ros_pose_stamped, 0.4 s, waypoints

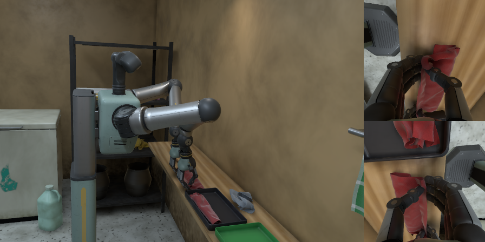R 384 -166 30, 13 0 -99, -99 -1 -13, 3, tips 0 -10 144, 23 9 146, 0 10 146, -23 10 146. L 393 13 30, 14 0 -99, 99 1 14, 3, tips 0 10 144, 23 -9 146, 0 -11 146, -23 -10 146. Base. Camera -113 -1521 691, 30 93 -23, 95 -30 6
right_pose: {position: {x: 0.3840, y: -0.1661, z: 0.0304}, orientation: {x: -0.710, y: 0.701, z: -0.046, w: 0.048}}
right_gripper: {position: 0.0027}
right_thumb: {thumb_x: 0.0000, thumb_y: -0.0101, thumb_z: 0.1437}
right_index: {index_x: 0.0230, index_y: 0.0092, index_z: 0.1462}
right_middle: {middle_x: 0.0000, middle_y: 0.0103, middle_z: 0.1464}
right_ring: {ring_x: -0.0230, ring_y: 0.0097, ring_z: 0.1461}
left_pose: {position: {x: 0.3926, y: 0.0126, z: 0.0297}, orientation: {x: 0.702, y: 0.709, z: 0.049, w: 0.051}}
left_gripper: {position: 0.0027}
left_thumb: {thumb_x: 0.0000, thumb_y: 0.0098, thumb_z: 0.1439}
left_index: {index_x: 0.0230, index_y: -0.0088, index_z: 0.1462}
left_middle: {middle_x: 0.0000, middle_y: -0.0105, middle_z: 0.1464}
left_ring: {ring_x: -0.0230, ring_y: -0.0096, ring_z: 0.1462}
base: {forward: 0.0000, left: 0.0000, turn_left: 0.000}

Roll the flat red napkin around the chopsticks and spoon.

right_pose: {position: {x: 0.3757, y: -0.1656, z: 0.0298}, orientation: {x: -0.710, y: 0.701, z: -0.046, w: 0.048}}
right_gripper: {position: 0.0150}
right_thumb: {thumb_x: 0.0000, thumb_y: -0.0164, thumb_z: 0.1452}
right_index: {index_x: 0.0230, index_y: 0.0143, index_z: 0.1466}
right_middle: {middle_x: 0.0000, middle_y: 0.0155, middle_z: 0.1468}
right_ring: {ring_x: -0.0230, ring_y: 0.0141, ring_z: 0.1463}
left_pose: {position: {x: 0.3833, y: 0.0124, z: 0.0289}, orientation: {x: 0.702, y: 0.709, z: 0.048, w: 0.051}}
left_gripper: {position: 0.0137}
left_thumb: {thumb_x: 0.0000, thumb_y: 0.0157, thumb_z: 0.1449}
left_index: {index_x: 0.0230, index_y: -0.0144, index_z: 0.1466}
left_middle: {middle_x: 0.0000, middle_y: -0.0142, middle_z: 0.1465}
left_ring: {ring_x: -0.0230, ring_y: -0.0142, ring_z: 0.1465}
base: {forward: 0.0000, left: 0.0002, turn_left: 0.000}
